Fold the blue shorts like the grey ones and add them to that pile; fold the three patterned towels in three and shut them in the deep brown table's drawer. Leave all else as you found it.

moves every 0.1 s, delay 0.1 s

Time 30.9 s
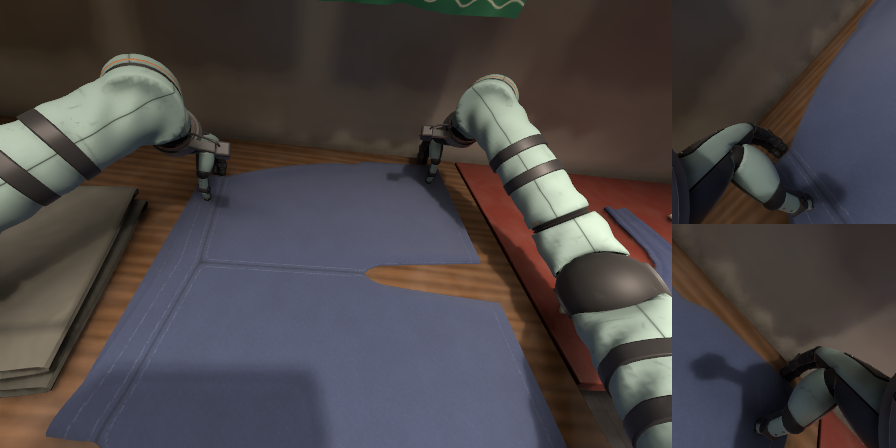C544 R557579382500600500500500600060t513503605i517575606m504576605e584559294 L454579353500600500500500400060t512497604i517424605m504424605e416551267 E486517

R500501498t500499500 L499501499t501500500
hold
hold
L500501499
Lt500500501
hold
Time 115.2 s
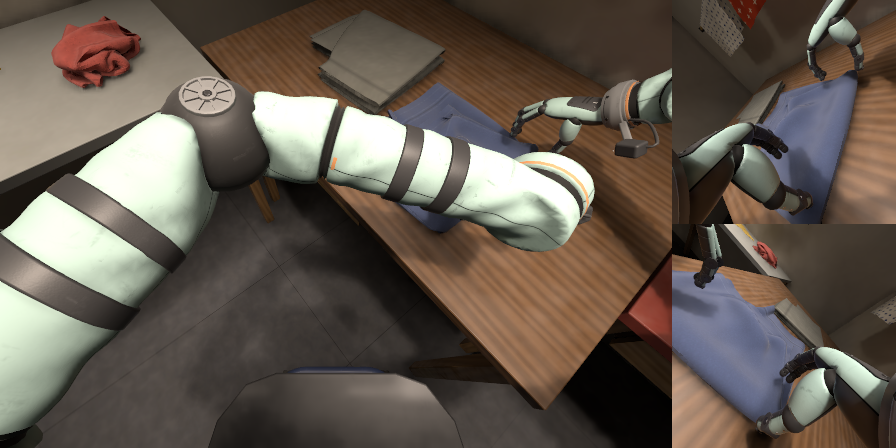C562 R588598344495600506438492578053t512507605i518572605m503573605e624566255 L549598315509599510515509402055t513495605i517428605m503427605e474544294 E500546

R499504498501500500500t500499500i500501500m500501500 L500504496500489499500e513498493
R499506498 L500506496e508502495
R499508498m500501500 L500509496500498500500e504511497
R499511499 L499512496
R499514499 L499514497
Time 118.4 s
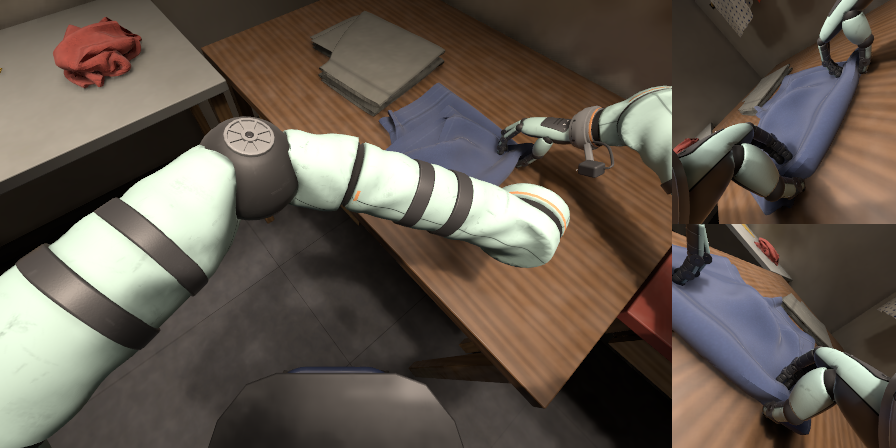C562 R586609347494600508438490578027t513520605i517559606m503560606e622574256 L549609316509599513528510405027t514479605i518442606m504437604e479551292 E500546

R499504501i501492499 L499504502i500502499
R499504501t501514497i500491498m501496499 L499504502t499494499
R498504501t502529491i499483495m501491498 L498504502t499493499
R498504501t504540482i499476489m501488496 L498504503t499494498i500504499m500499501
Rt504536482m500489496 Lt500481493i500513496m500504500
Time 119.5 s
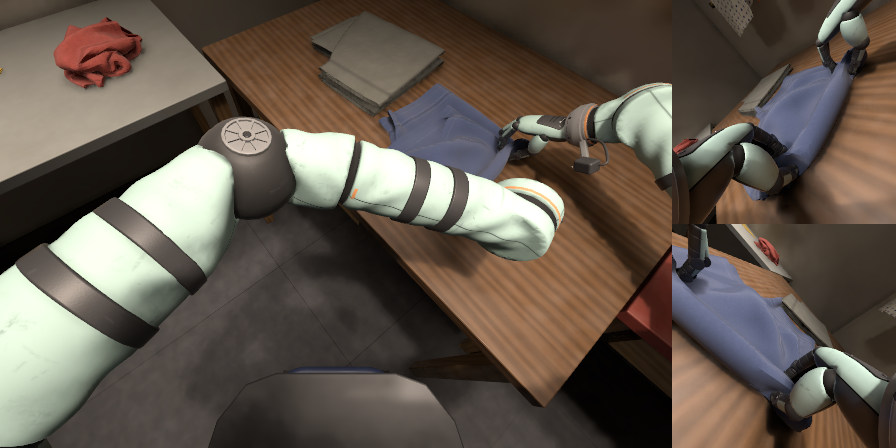C562 R585609348494600508438490578005t513533602i516550604m504552604e621574258 L549609318509599513528510405005t517464602i518448604m504444603e479552292 E500546

R500505501 L499503500i499523490
R500502501 L499500500t501473484m500507498
R500498501 L498496501i498523490
R499491502t504529484 L497490502i500524489m500506498
R497485503i501478490m500490497 L496484502t502473484m500506498e498486502
R496481503i501478489 L496481502i499525489e498483502
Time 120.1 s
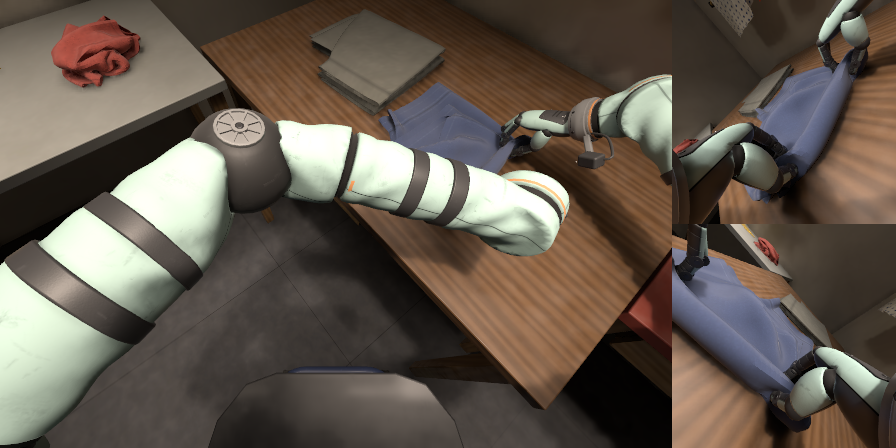C562 R584606348494600507438491578004t513534602i516550605m503551603e621572258 L548606318509599512528509404003t516463602i517448605m504447603e477550292 E500546

R496480502i501477489m501490496 L496481503i500525489e499483501
R495482503500501500500t504529483i500476488 L495483504500499501500t502473483m500506498e498486501
R495482504m501490495 L494483505t502472483i499525488
R494483506500501500500 L494483505499499501500m500506498
R493483506 L493483506
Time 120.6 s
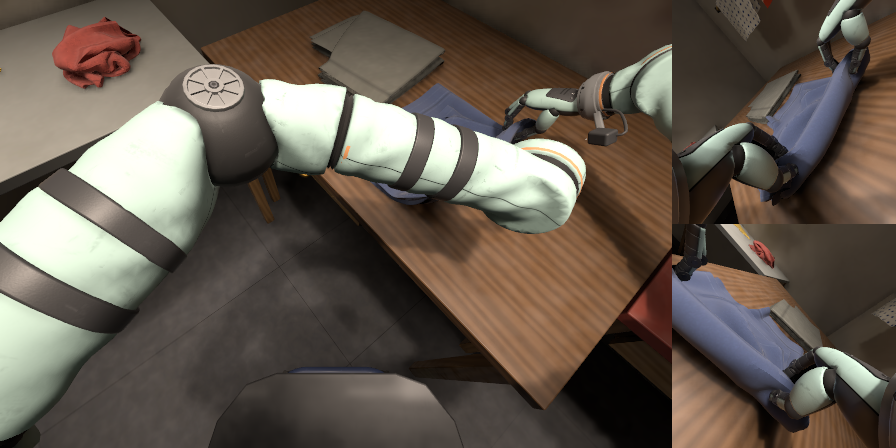C562 R582597351495600507439491579004t515534602i518550605m504551604e620568261 L546597321508599512529509405003t516463602i517448605m503448603e476541293 E500546

R493484506500501500500 L493484507500499501500i500526488
R493484507 L493484507500499501500m501506498
R493485507501501500500 L492486507500498501500
R493488507 L493488506t502471482m500507497
R494491505500501500500 L495491505m500507497
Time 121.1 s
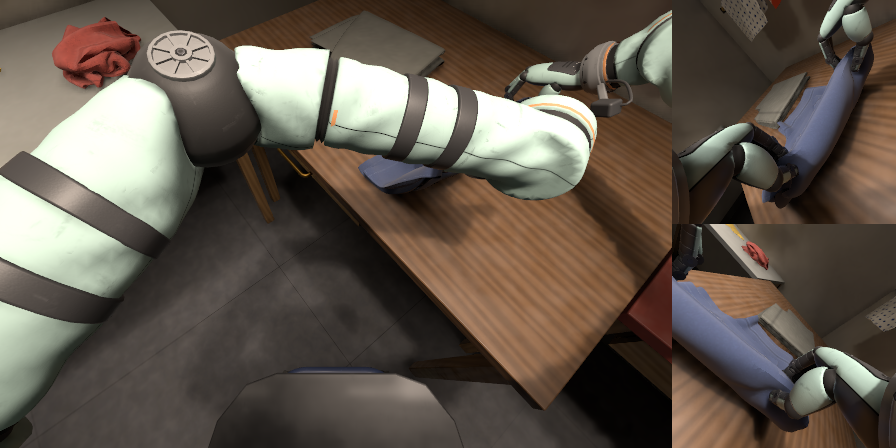C562 R579590355495600507440491580004t515534602i518550605m504551604e618565266 L542590325506599511531509405002t516464603i517449606m504448603e473536294 E500546

R495493503 L496494503t502470482
L497496501
R499497500 Li500526487
hold
Lm500507497
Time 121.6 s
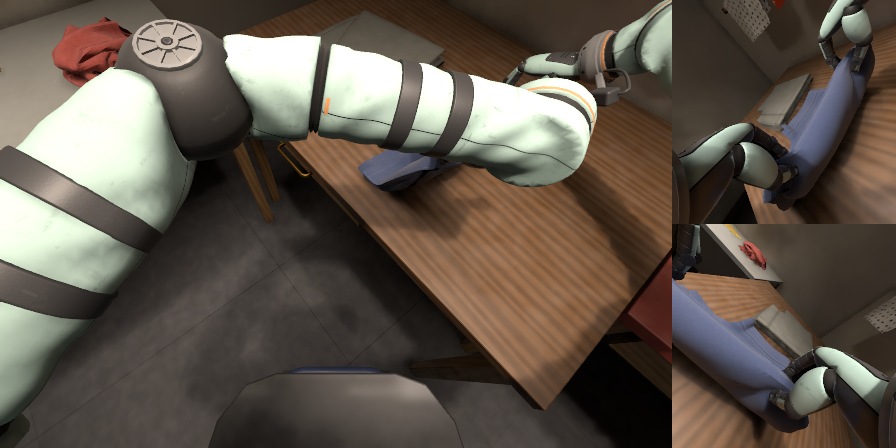C562 R578588357495600507441491580004t515534602i518550605m504551604e617564269 L541588327506599511531509405002t516463603i517449606m504448603e472535295 E500546

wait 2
Li499527487
L498499498
Lt502470481i499527487
Lt502469481
L499498499m501508497
hold
R498496500 L498496500
R496493502 L495493503500499501500
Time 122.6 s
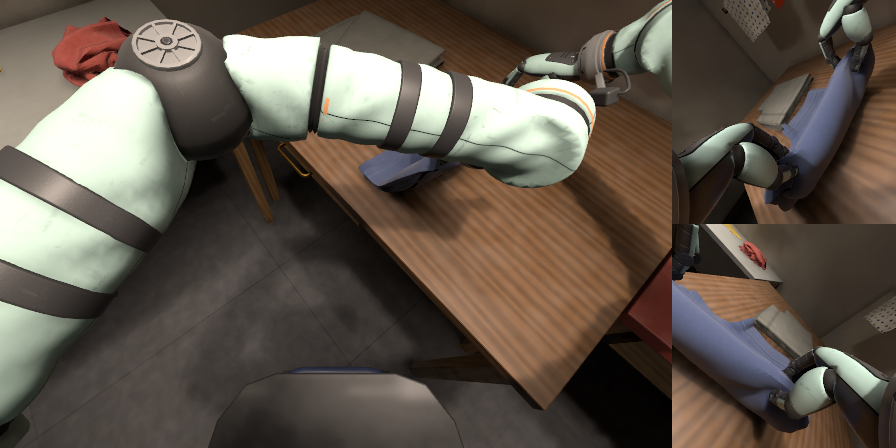C562 R578588357495600507441491580004t515534602i518550605m504551604e617564269 L541588327506599511531509405002t516464603i518449606m504449604e471535295 E500546

R493488506 L492489507
R490484510500501500500 L490484510
R488481512 L488481512499499501500
R488479512500501499500 L488480513
R489479512500502499500 L488479512500499501500
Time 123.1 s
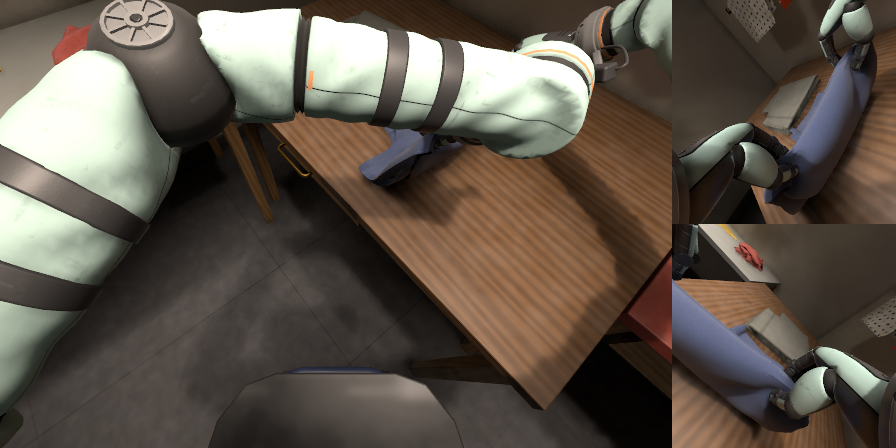C562 R574582362494600507442491581004t515534602i518550605m504551604e613561274 L537582331504599510533508406002t516464603i518449606m504449604e468532296 E500546

R489479512 L489479511500499501500
R489479511501501500500 L489479512500498501500i498527486
R489478511501501500500 L489479512
R489478511501501501500 L489479511501499502500
R489478511502501501500 L489479511
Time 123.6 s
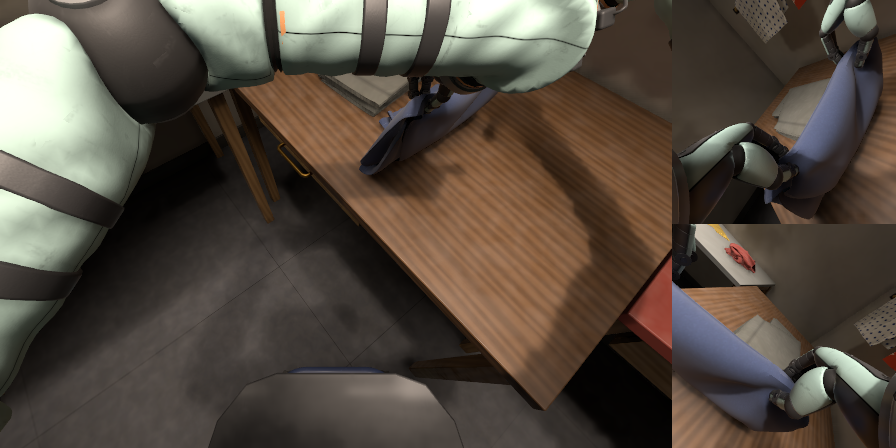C562 R568571369495600507443491582004t515534603i518550605m504551604e606555283 L531571339502599510535509407002t516464603i518449606m504449604e464527296 E500546

R489478511 L489478511501500502500
R489478511502501500500 L489478511502500503500
R489477510502501501500 L489478510502500503500
R490477509502501501500 L490477509501500502500
R491477508502500501500 L491477508501500502500
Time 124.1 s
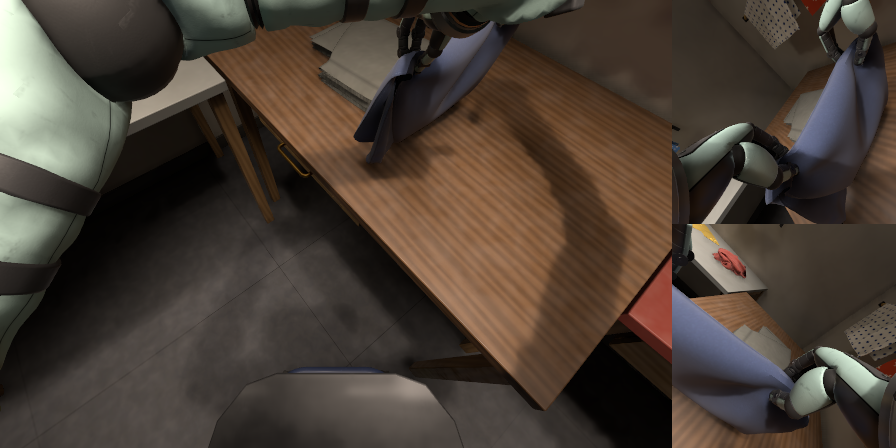C562 R563560376493599509445488583004t515534602i518550605m504551604e599548289 L526560346498599512535512407002t516463603i518449606m504449604e463522296 E500546

R492475507502500501500 L492476507502499502500
R493474505502500501500 L493476506
R494474504503501500500 L494475504502500501500
R495475503503501500500 L495475503
R496477502502500501500 L495477502502500501500
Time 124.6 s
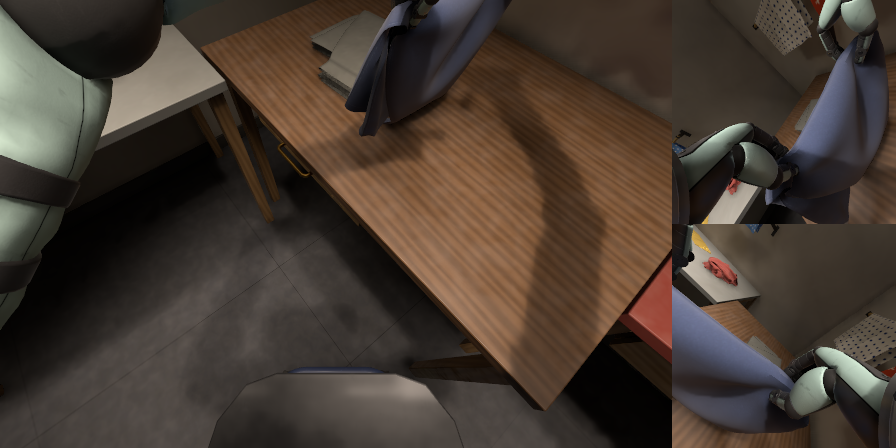C562 R559548380492599513446485583004t515534602i518550605m504551604e592541293 L522548350495599514535515407002t516463603i518449606m504449604e463516294 E500546

R497481501 L496481501
R497485500501500500500 L497486500502500500500
R498490499 L498491499
Ri498476488
L499498498
